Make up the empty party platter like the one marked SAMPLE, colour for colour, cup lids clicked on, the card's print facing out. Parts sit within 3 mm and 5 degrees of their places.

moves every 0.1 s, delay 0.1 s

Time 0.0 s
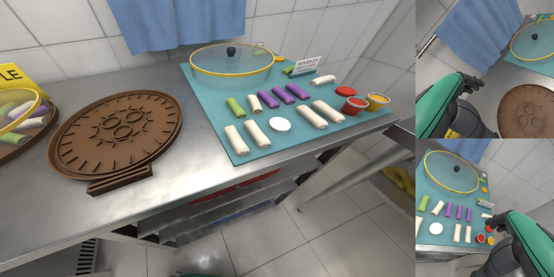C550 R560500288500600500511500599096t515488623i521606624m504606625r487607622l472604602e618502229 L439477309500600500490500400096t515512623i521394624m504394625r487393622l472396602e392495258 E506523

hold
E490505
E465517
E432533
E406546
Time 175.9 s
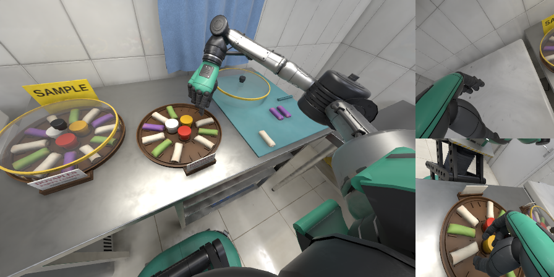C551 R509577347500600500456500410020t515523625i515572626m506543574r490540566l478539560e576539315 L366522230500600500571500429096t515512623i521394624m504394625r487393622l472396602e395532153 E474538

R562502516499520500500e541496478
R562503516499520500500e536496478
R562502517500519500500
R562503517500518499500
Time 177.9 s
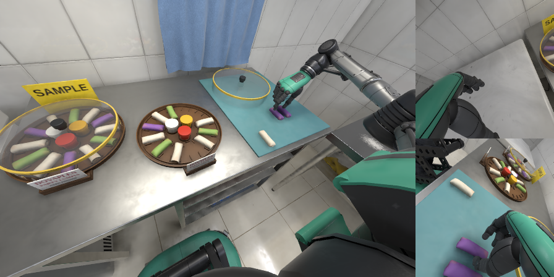C551 R586585367501600500408501462020t515522625i515572626m506543574r490540566l478539560e603537299 L366522230500600500571500429096t515512623i521394624m504394625r487393622l472396602e395532153 E474538

R500513499
R500509500t500505500i500496500e500498499
R500506500t500507500i500493500
R500504500i500493500
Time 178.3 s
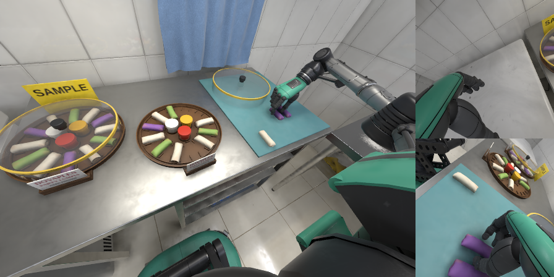C551 R586591367501600499408501462019t515523625i515571626m506543574r490540566l478539560e603537298 L366522230500600500571500429096t515512623i521394624m504394625r487393622l472396602e395532153 E474538

R500503500t500506500i500493500
Rt500505500i501493500
Rt500503499i501495499
Rt501508497i502490496m500500498r500500498l501500498
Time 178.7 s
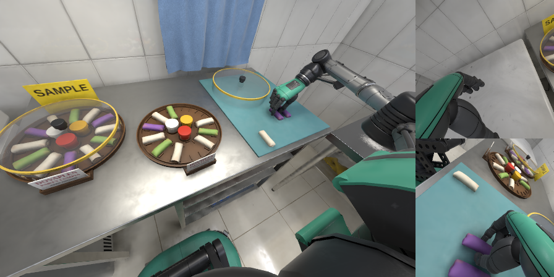C551 R586591367501600500408501462010t515529625i515566627m506543574r490540566l478539560e603537299 L366522230500600500571500429096t515512623i521394624m504394625r487393622l472396602e395532153 E474538

Rt501513495i502485494m500500497r500500497
Rt501515495i502485495m500500497r500500497l501500497
Rm500500497r500500497l501500497
Rm500500497r500500497
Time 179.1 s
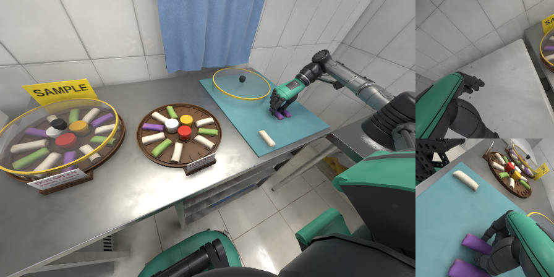C551 R586592367501600500408501462009t515529624i516564625m506543572r490540564l479539558e603537299 L366522230500600500571500429096t515512623i521394624m504394625r487393622l472396602e395532153 E474538

Rm500500497r500500497l500500498
Rm500500497r500500497l500500498
hold
Rm500500497r500501497l500501498
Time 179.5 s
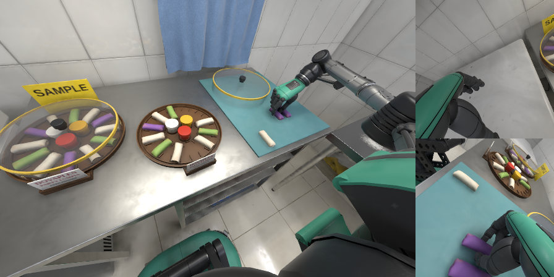C551 R586592367501600500408501462009t515529624i516564625m507544568r490540560l479539554e603537299 L366522230500600500571500429096t515512623i521394624m504394625r487393622l472396602e395532153 E474538

R500499500
R500491499m500500497l500501498
R498480499500501500500
R489471498500503500500t502514496m500501498r499501499l500501499
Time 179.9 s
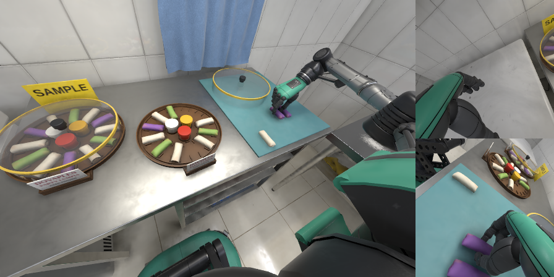C552 R586589367501600500407501462009t515530624i516564625m507544564r490541557l479540552e603537298 L366522230500600500571500429096t515512623i521394624m504394625r487393622l472396602e395532153 E474538

R476468496500505500500
R462469494500509500500
R451473493500513500500r500502499l500501499
R442479492500518501500
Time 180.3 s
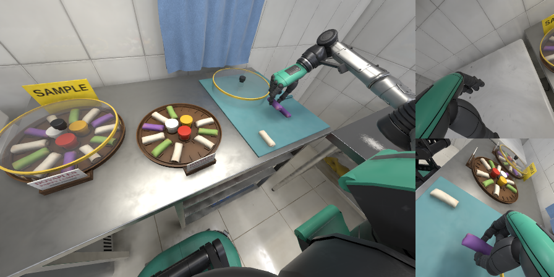C551 R574576366501600500404501472010t516529624i516564625m507545563r490542557l478541551e607534295 L366522230500600500571500429096t515512623i521394624m504394625r487393622l472396602e395532153 E474538

R437485491500522501500
R435492490500525501500
R434498490500526501500
R434504491500526501500
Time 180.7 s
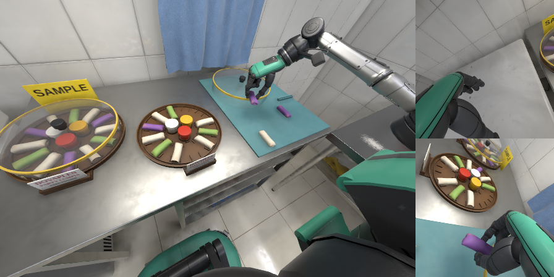C551 R547571362502600500400502505010t516529624i516564625m507545563r490543556l478542550e610533292 L366522230500600500571500429096t515512623i521394624m504394625r487393622l472396602e395532153 E474538

R434508491500526501500
R436511492501524501500e488501514
R438513492501521501500e482503519
R445513493501517501500
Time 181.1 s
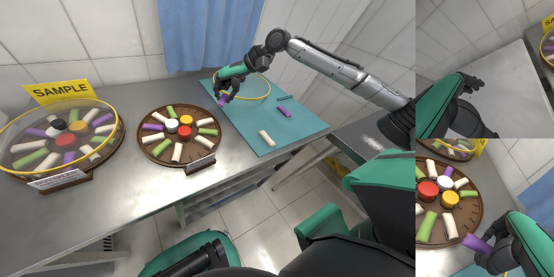C551 R519574359501600500408501540010t516529624i516564625m507545563r490543556l478542550e606534296 L366522230500600500571500429096t515512623i521394624m504394625r487393622l472396602e395532153 E474538

R453514493501513500500
R465512495501509500500
R476509497501505500500
R488504499
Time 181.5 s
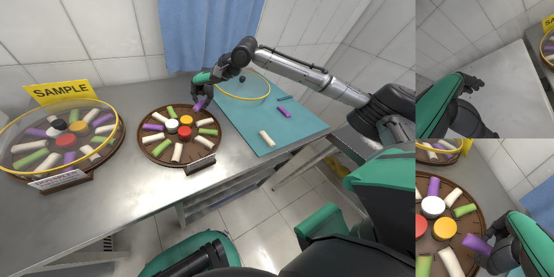C551 R501580356501600500417501555010t516529624i516564625m507545563r490543556l478542550e597537304 L366522230500600500571500429096t515512623i521394624m504394625r487393622l472396602e395532153 E474538

R496501500500501500500
R500500500
hold
R500501500
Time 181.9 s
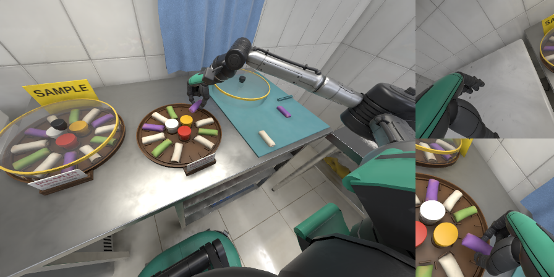C551 R499580356501600500417501556010t516529624i516564625m507545563r490543556l478542550e595538306 L366522230500600500571500429096t515512623i521394624m504394625r487393622l472396602e395532153 E474538

R500505500
R500511500
R500516500500500501500
R500518500
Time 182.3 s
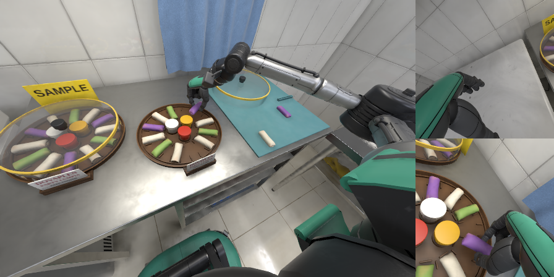C551 R499584356501600501417500556010t516529624i516564625m507545563r490543556l478542550e595538305 L366522230500600500571500429096t515512623i521394624m504394625r487393622l472396602e395532153 E474538

R501517500
R500514499
R500510499
R500506500t501511497i501490497
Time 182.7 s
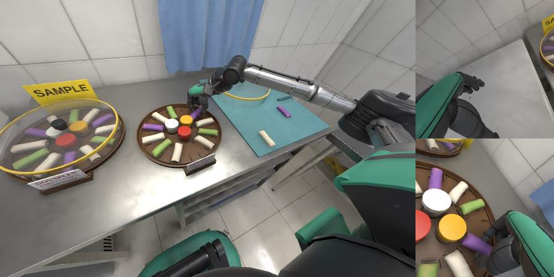C551 R499591356500600500417500556010t516529624i516564625m507545563r490543556l478542550e595541305 L365522230500600500571500429096t515512623i521394624m504394625r487393622l472396602e395532153 E474538

R500504500t500504499i500496499
R500503500t500499500i500501500
R501502500t500499500
Rt500498500i500502500
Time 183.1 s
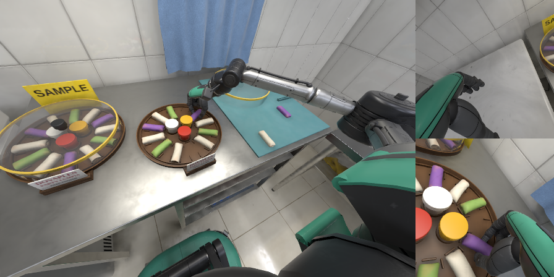C551 R499592356500600501417500556012t516528624i515565625m507545563r490543556l478542550e595541305 L365522230500600500571500429096t515512623i521394624m504394625r487393622l472396602e395532153 E474538

R501501499t500497500i500503500
Rt500496500i500504500
Rt500495500i500504500
Ri500504500
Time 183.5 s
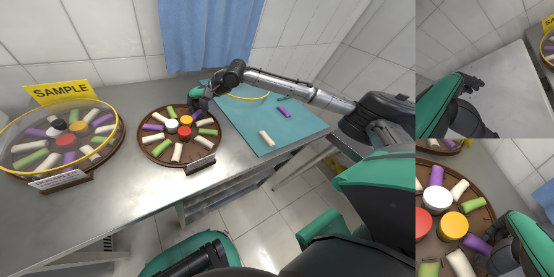C551 R499592356500600501417500556014t516527624i515567625m507545563r490543556l478542550e595541305 L365522230500600500571500429096t515512623i521394624m504394625r487393622l472396602e395532153 E474538

R500499500t500496500
R501491500i500503501
R502481501
R510476502501503500500t500501500i500499500m500499505r500498504l500498504
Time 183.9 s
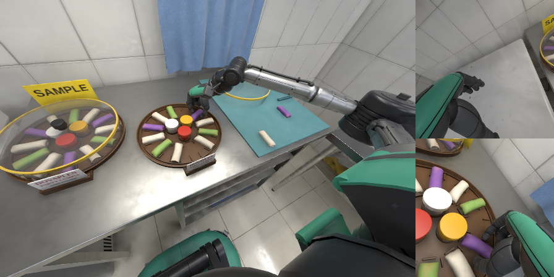C551 R499590356500600500417500556020t516522624i515571625m507545563r490543556l478542550e596541305 L366522230500600500571500429096t515512623i521394624m504394625r487393622l472396602e395532153 E474538

R520478503500507500500t500500501i500500499m500498507r500499503l500499503
R531482505500513500500i500501500m500498507r500498507l501498505
R539486506500519500500i500501500m500500506r500499504l501499502
R542488507500523500500r500500504
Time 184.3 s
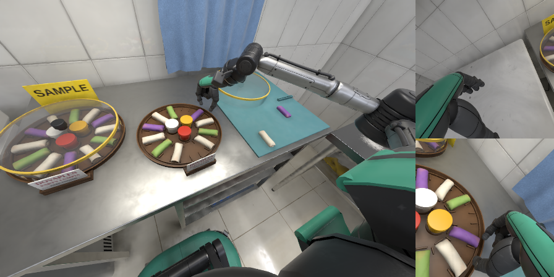C551 R509581358500600501426499567020t515522625i515571625m507542570r490541561l478540555e601537301 L366522230500600500571500429096t515512623i521394624m504394625r487393622l472396602e395532153 E474538

R542488507499525499500m500501503r500500502l500500502
R540490507499526499500r500500502
R538491507500526500500r500500502
R536492506500526500500r500500502l500500502
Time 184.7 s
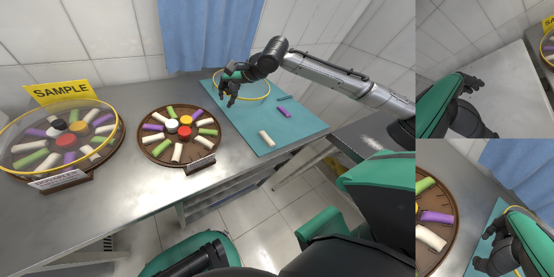C551 R527576361500600501456499590020t515522625i515571625m507543574r490541564l478539557e609534292 L365522230500600500571500429096t515512623i521394624m504394625r487393622l472396602e395532153 E474538

R535493506500526499500r500499501
R534495506500526499500
R533496506500526499500l501500501
R533497506499526499500
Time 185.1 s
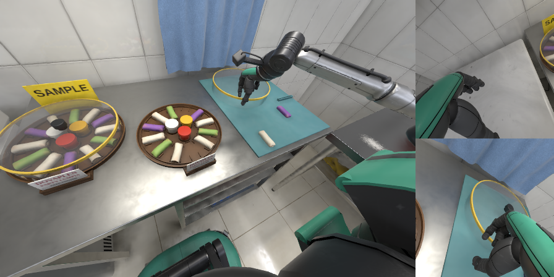C551 R543574363500600501494499600020t515522625i515571625m507543574r490540566l478539559e613532287 L365522230500600500571500429096t515512623i521394624m504394625r487393622l472396602e395532153 E474538

R533498506499526499500
R534500506500526500500
R534501506500526500500
R534502506500526499500
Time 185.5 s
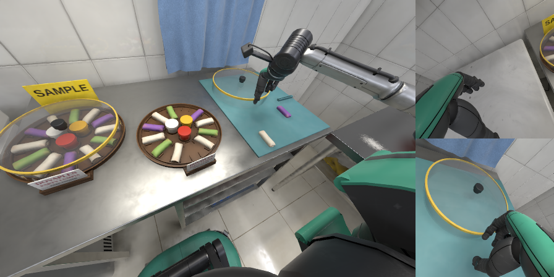C551 R557573366500600501533499595020t515522625i515571625m507543574r490540566l479539559e614531285 L366522230500600500571500429096t515512623i521394624m504394625r487393622l472396602e395532153 E474538

R535503507500526499500
R536505507500526499500
R538507507500526499500
R540510507499526500500
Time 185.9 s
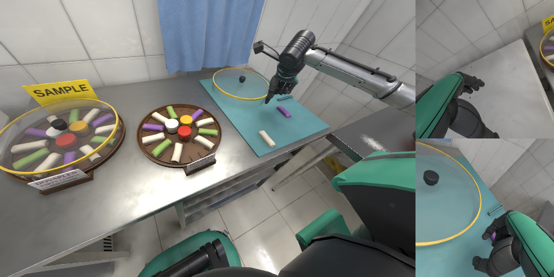C551 R573575369501600501566499575020t515522625i515571625m507543574r490540566l479539559e614531286 L366522230500600500571500429096t515512623i521394624m504394625r487393622l472396602e395532153 E474538

R542512507499525500500
R540513507500522499500
R536512507500517499500
R527509505500512499500
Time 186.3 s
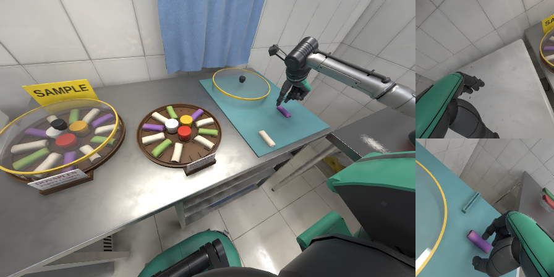C551 R590580371501600500588500548020t515522625i515571625m507543574r490540566l479539559e614532286 L365522230500600500571500429096t515512623i521394624m504394625r487393622l472396602e395532153 E474538

R519507503500507499500
R510504501
R503501500500501500500
hold
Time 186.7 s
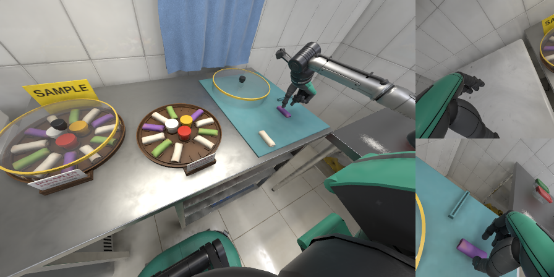C551 R597583373501600500592499539020t515522625i515571625m507543574r490540566l479539559e614532286 L365522230500600500571500429096t515512623i521394624m504394625r487393622l472396602e395532153 E474538

hold
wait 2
R500505500
R499511500501500500500
R499515500
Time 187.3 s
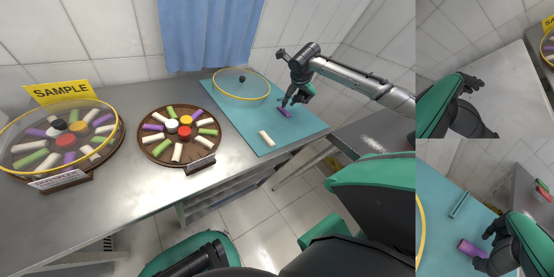C551 R597583373501600500592499539020t515522625i515571625m507543574r490540566l479539559e613532286 L365522230500600500571500429096t515512623i521394624m504394625r487393622l472396602e395532153 E474538

R500515500
R500512500
R500508500t500504499i500498500
R500506500t500506499i500496500
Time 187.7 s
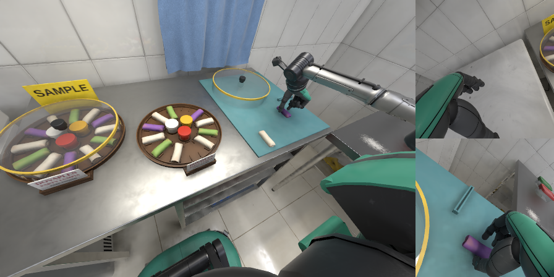C551 R597590373501600500592499539020t515522625i515571625m507543574r490540566l479539559e613533287 L366522230500600500571500429096t515512623i521394624m504394625r487393622l472396602e395532153 E474538

R500504500
Rt499503500i499496500
Rt500502500i500496500
Rt500502500i500496500
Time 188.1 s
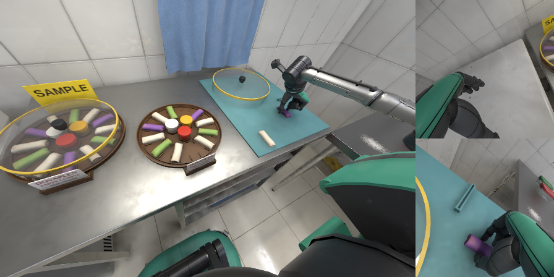C551 R597591373501600501592499539013t515528624i515568625m507543574r490540566l479539559e613533287 L366522230500600500571500429096t515512623i521394624m504394625r487393622l472396602e395532153 E474538

R500501499t500503500i500495500
Rt500499500i500499500
Rt500505499i501494498m500500499r500500499l500500499
Rt501511497i502489496m500500497r500500497l500500497
Rt501514496i502487496
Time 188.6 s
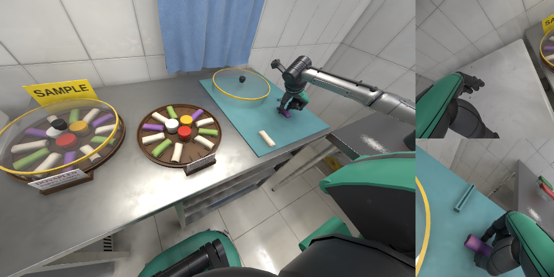C551 R597591373501600501592499539011t515528624i515565625m507543574r490540566l479539559e613533287 L366522230500600500571500429096t515512623i521394624m504394625r487393622l472396602e395532153 E474538

Rm500500497r500500497l501500497
Rm500500497r500500497l501501498
Rm500500497l501501498
Rm500500497r500500497l500500498
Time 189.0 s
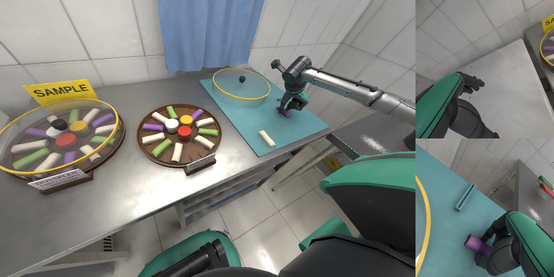C551 R597591373501600500592499539009t515529624i516564625m507544570r490540562l479540556e613533287 L366522230500600500571500429096t515512623i521394624m504394625r487393622l472396602e395532153 E474538

hold
Rm500500497r500501497l500500498
hold
Rm500500497l500501498
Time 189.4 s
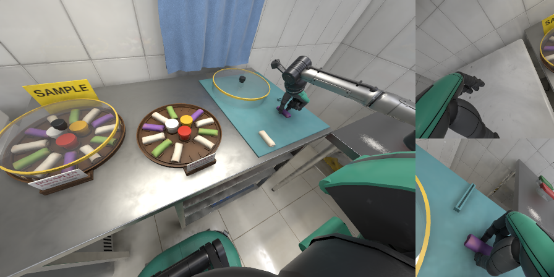C551 R597591373501600500592499539009t515530624i516564625m507544566r490540558l479540553e613533287 L366522230500600500571500429096t515512623i521394624m504394625r487393622l472396602e395532153 E474538

Rm500501498r499501499
hold
hold
R500491500500499500500m500501499r500501499l500501499
R499481499500498500500
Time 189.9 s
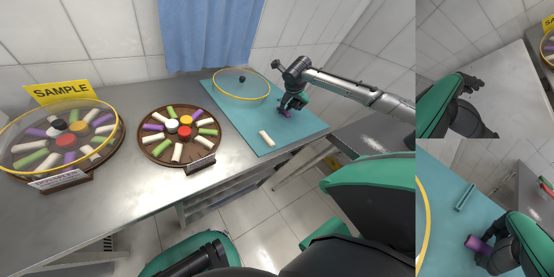C551 R597591372501600500592499539010t515530624i515564625m507545563r490541557l478541551e613533287 L366522230500600500571500429096t515512623i521394624m504394625r487393622l472396602e395532153 E474538

R492479495500495500500
R483485489500491500500
R475491484500485500500
R469496482500480500500
